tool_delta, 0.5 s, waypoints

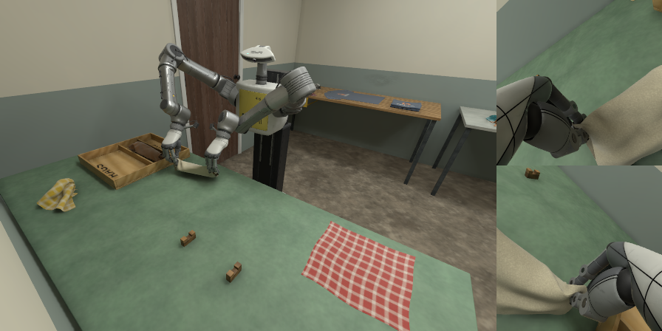R -341 529 954, -1 100 -2, -34 -2 -94, 0, tips 19 52 131, 31 60 137, 6 50 132, -11 52 132. L -145 525 875, -1 100 -1, 44 1 90, 0, tips 19 -51 132, 27 -60 137, 6 -48 133, -11 -52 132. Base. Camera 1410, 1 50 87, 100 -3 0

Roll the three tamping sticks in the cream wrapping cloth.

R500500496t502522488i490478491m500497498r500501500 L500500495t500495498i495515495m500499501 B500500500
